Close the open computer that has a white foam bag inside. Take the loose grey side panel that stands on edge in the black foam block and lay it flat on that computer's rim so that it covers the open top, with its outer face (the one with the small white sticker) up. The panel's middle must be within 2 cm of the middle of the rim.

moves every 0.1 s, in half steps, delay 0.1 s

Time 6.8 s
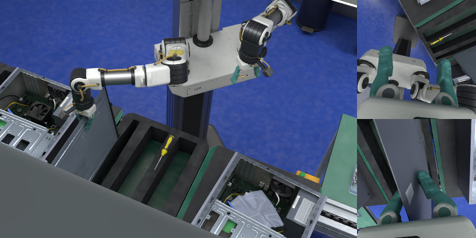C553 R434830496499598479409508542001e511788524 L569786514500600500406500465072e605765578

R508474499e509494503
Re502498502
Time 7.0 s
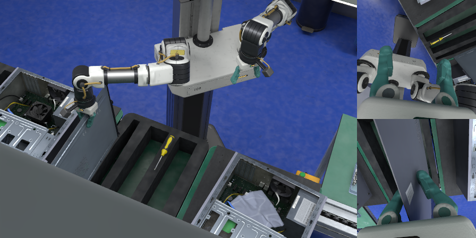C553 R435829495498598478409507542001e513787525 L569786514500600500406500465072e605765578

hold
hold
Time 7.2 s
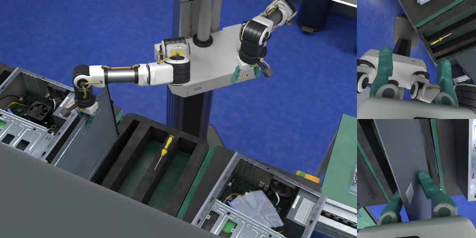C553 R435829495498598479409507542001e512787525 L569786514500600500406500465072e605765578

R506488497495492507500
R511484490492486511500
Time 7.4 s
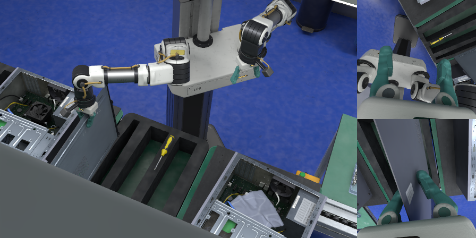C553 R435829495497598478409507541001e513787525 L569786514500600500406500465072e605765578

R515482481490480514500
R517480479490478514500
